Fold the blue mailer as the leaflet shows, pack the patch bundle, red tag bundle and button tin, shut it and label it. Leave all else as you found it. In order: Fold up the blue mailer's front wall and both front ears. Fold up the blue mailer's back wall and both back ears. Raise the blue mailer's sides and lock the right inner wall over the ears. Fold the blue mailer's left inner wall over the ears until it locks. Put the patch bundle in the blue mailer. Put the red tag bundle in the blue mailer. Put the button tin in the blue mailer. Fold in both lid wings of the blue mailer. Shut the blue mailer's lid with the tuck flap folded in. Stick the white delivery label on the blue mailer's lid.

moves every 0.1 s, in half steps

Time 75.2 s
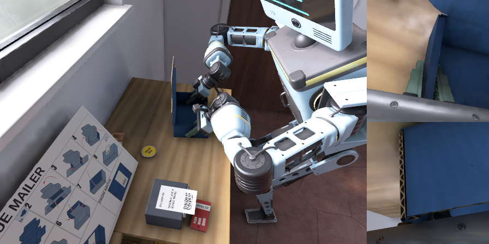C544 R513676468437577500500500400015e555627545 L515679413438578501500499600015e555627336

R527458505501500494500 L504486498497500505510e497490501
R540434503498500492500 L523458497499500502500e497474498
R548426501496502488500 L544436497500500496500e498464496
R540424503487510478500 L554426493501498491500e499460490
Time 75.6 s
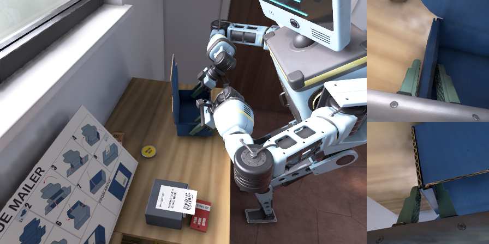C544 R521664469442582499499499400025e554620546 L520671412440580500500500600025e554623335

R522426506476518471500 L548430483502492485512
R498434508466528468500e517470529 L526450446511474481500
R481444507459536463503 L501470407520456479510
R471448513458542461500 L483490377522444479500
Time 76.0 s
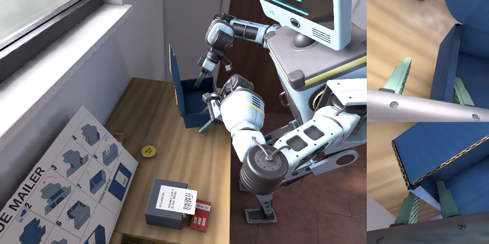C544 R524650467462591485481477405034e556614550 L526658405450587501485490598055e559617328

R465448530458544461500 L469502359521434478503e574498414
R497496505497502501500 L498498499502498501504
R500494500
L499500497
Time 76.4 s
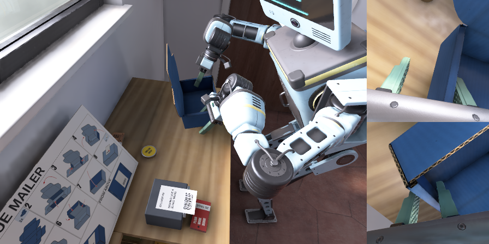C544 R524649465464592483480475405029e556615549 L525657404452587502482488598058e559617327

hold
hold
R495508504499502502500 L498508496499500502500
R494516506498502503500 L495514497498500503500
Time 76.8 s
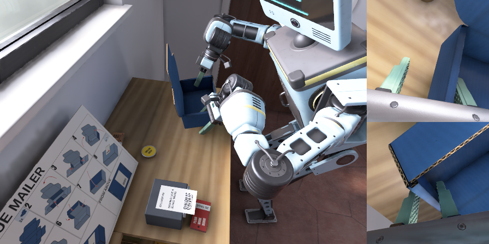C544 R523650465463591483480474406029e556615549 L525658404451587502482488598058e559617327

R492528509498502508500 L488524500499500506500
R489538510497504510500 L483532501498500511500
R487546511497504512500 L483540501497500512500
R487550511496504514500 L482544503496500514500
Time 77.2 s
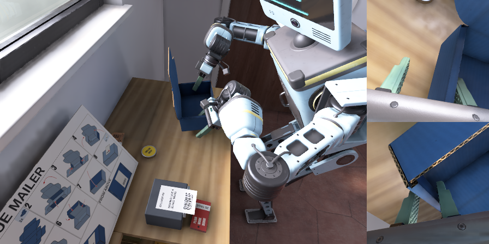C544 R522657466457588481480471406029e558620552 L523664405445584501484488598058e559622328

R488552512496504514500 L480544502496500514500e498522511
R488550512496502514500 L480542502496502514500e499518509
R489544510497502512500 L483536501497502512500
R492538509497502510500 L487530502497500510500
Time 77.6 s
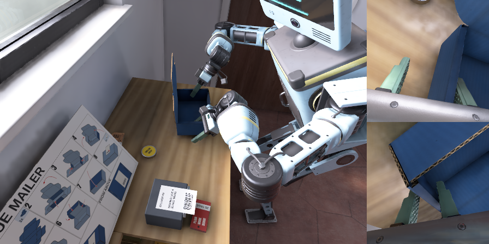C544 R519667467448583480482466408029e561627554 L519672406437578499486490599058e559626329

R493528507498502508500 L490522501498500508500
R495520509499502506500 L493518500499500506500
R496514507 L495512497
R497508505501502503500 L495508497
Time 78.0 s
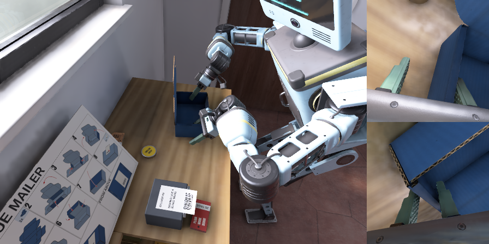C544 R518671468445581479483464408029e563630555 L518676407434575499487490599058e559629331

R497504505 L496504495499498502500
hold
hold
hold
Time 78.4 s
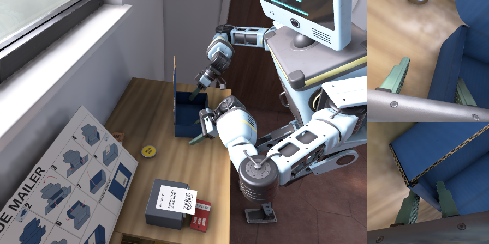C544 R518672468444580479483464408029e563630555 L517676406433574498487491599058e559629331

L497502501495506497493
L494502506490512497486
R498502503505498503500 L493500507489514495500
R494504506513496506497 L492500505487512494485
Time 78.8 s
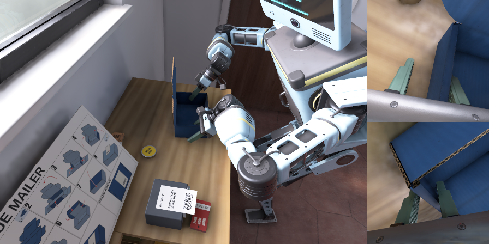C544 R518672468443580480485467407029e563630555 L516676408435576499496497600039e557628332

R494504506519492507500 L492500509492508498500
R493506507524490507500 L489502510497502498486
R492506505528490508495e478482479 L490502513
R491508506531490510500e476484474 L492502509
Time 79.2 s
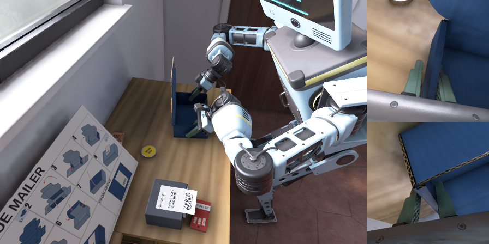C544 R517672469439579491494483402024e559628551 L515676411436577499498500600018e555627335

R491508506530488509500 L495504509
R493506503528488508500
hold
R498502499506498501500 L500500500500500500497
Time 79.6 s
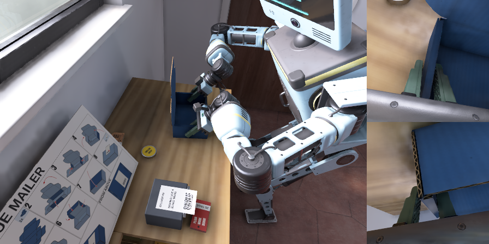C544 R516673469436577499500499400024e556626547 L514677412436577499498500600018e555627336

R498500499502500501497
L500500500500500500485
R500500500
hold
hold
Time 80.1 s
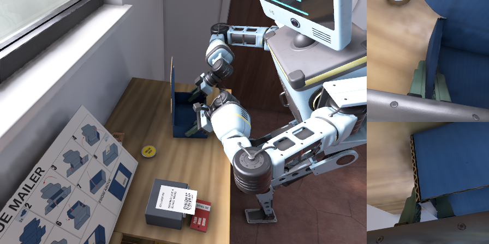C544 R515673469436577500500499400021e555626546 L514677412436577498498500600008e555627336

hold
hold
L499504502502500501507
L499510502
L500516500e500502500
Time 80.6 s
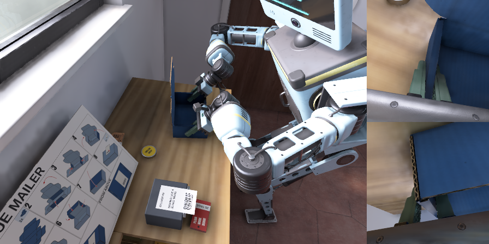C544 R516673469436577499500499400021e555626546 L514677412436577499498500600009e555627336

L500524500500500500507
L500530500
L500534500
L502536501501500498507
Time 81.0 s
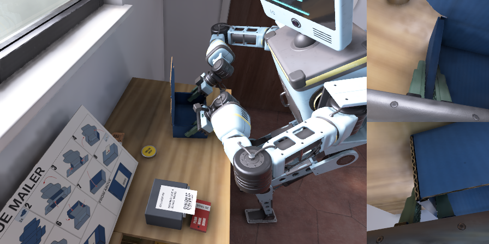C544 R516673469436577499500499400021e555626546 L514678412436577499498500600010e555627336

L500536500
L500532500499500502507
hold
hold
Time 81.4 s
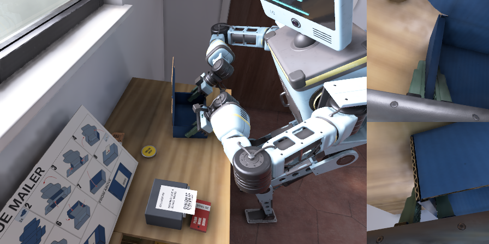C544 R516673469436577499500499400021e555626546 L514678412437578498498500600010e555627337

hold
hold
L500530500501502503510
L500530500501502503506
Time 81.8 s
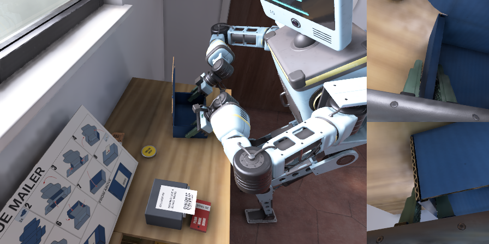C544 R516673469436577499500499400021e555626546 L514679412438578499499500600019e555627336

hold
L498530499
hold
L497532498
hold
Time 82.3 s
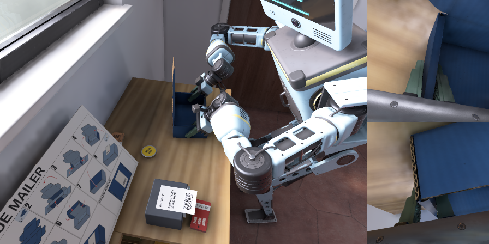C544 R516673469436577499500499400021e555626546 L515679412439579500499499600015e555628336

L498532496
hold
hold
L497522498
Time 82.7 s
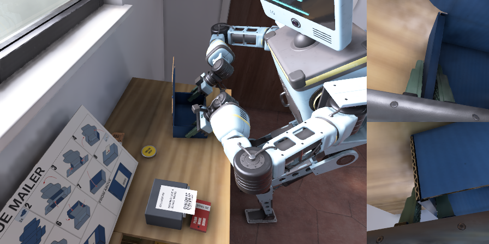C544 R516673469436577499500499400021e555626546 L515679412439579500499499600015e555628336

L497512498498498508505
L497506498
L498500499499498509506
L505492499
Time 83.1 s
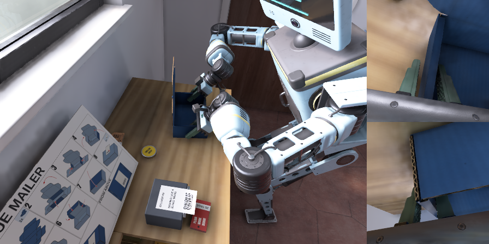C544 R516673469436577499500499400021e555626546 L514678412438578499498500600026e555628336

L514486499
L512488500
hold
hold
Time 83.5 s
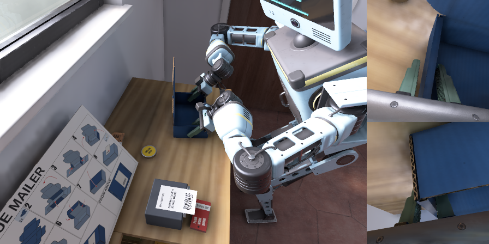C544 R516673469436577499500499400021e555626546 L516676412436577499498500600026e555627336

hold
R516474500500498493504 L517472499499500495500e497478498
R531446500500498488506 L534446498500500488500e495460497
R536432499499500486500 L542434497501500487500
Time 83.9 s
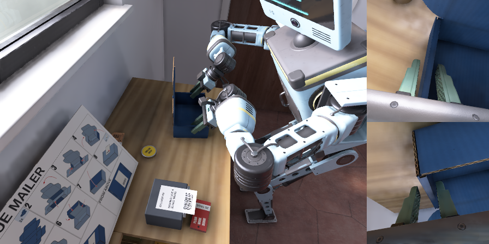C544 R520665469440580499501499400027e555622547 L521668412440580499498500600026e554623336

R532434498496504484500 L538438491501498487510
R508430502483514478500 L523450458508482484500
R484428507466524472500 L507468420517462480514
R469428509456532468500 L489484395524448480500e559492419
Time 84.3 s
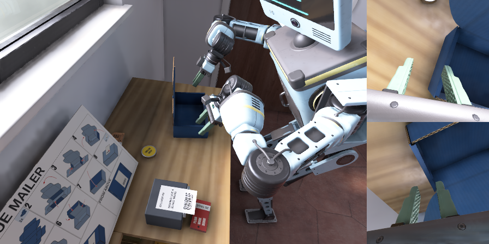C544 R520650470455589490487482402027e556616549 L525659400452587496479492597047e558618328

R462430509453534469500 L476494385527442479511e567494421
R460432508453536469500 L460498389524440480500e557496437
R460436508454536467503 L444500400521438480510e536498464
R459444510456536464500 L425500419519438481500e511500490
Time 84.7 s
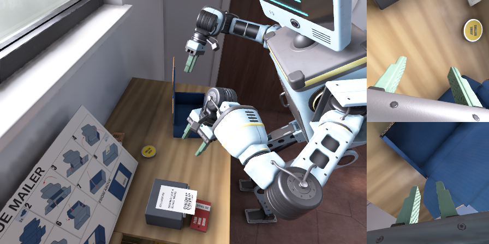C544 R512635472471590468455458421030e559614554 L515658377468595494436483575068e570617315

R459452510459534463500 L414502438516438482511e482500517
R460464511463534461500 L410504471511436481500e452498548
R460474511466534456500 L408502505509436482511
R462484512469530455500 L413500538507438485500
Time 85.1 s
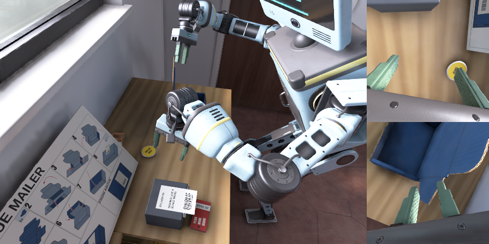C544 R504627474489585449425459448030e559614553 L496659373486599491407490535091e562617324

R466490510473528456500 L420500559503442488510
R471494508479524461500 L429500562502450489500
R477496507482520468500 L441500555501458491500
R480498506485518470500 L446500549501462491500
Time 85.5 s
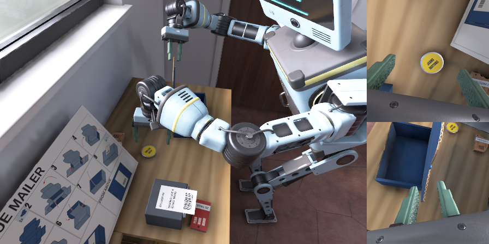C544 R498626476501578437410474466030e556616549 L483659383497599490400497502101e548615347

R478498505484518469500 L454498545500468493500
R470498507479522461500 L473500528499482497500
R466498510478524459500
R479498504486514473500 L499500502499500502500
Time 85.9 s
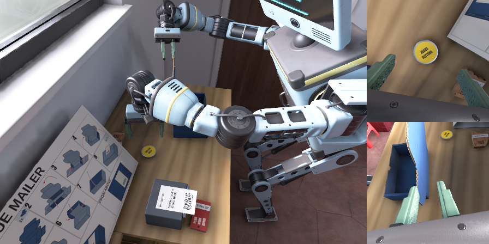C544 R492625478511565425401499485030e553617545 L476659389502600490401501486101e544613361

hold
hold
hold
L500500500 B501501499
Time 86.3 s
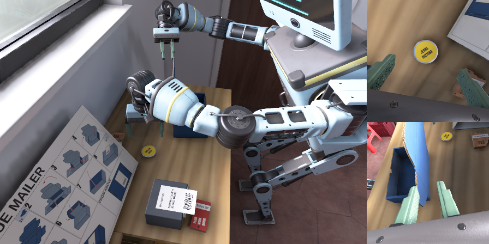C544 R492625477512564424401501485030e553618544 L476659389502599490401500487101e544613361

B507505493
B516512483
B527520473
B535526465
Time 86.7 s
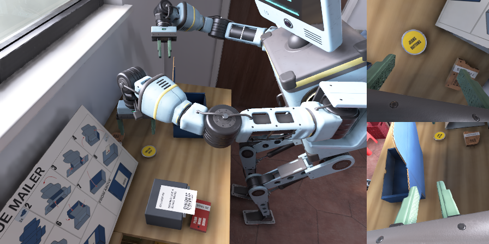C544 R486625481507564424400500491030e552618544 L466658393501599490400500493101e534613361

B538528461
B538528461
B534525466
B526519473
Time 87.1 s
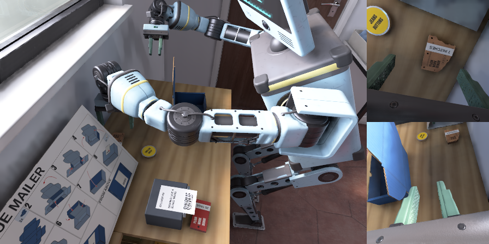C544 R475625486499564423400501502030e548618542 L445659402500599490400500504101e510613362

B516511483
hold
hold
hold
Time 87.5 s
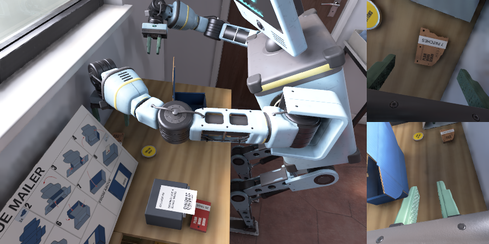C544 R474625488497564423400500504030e547618542 L443659404500599490400500506101e503613364

hold
hold
hold
hold
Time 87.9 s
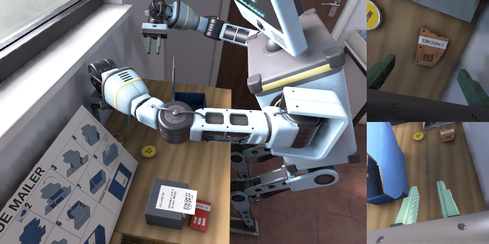C544 R474625488497564423400500504030e547618542 L443659404500599490400500506101e504613363

L495530490500500500496
L488560481
L488570481500500500496
L491562485
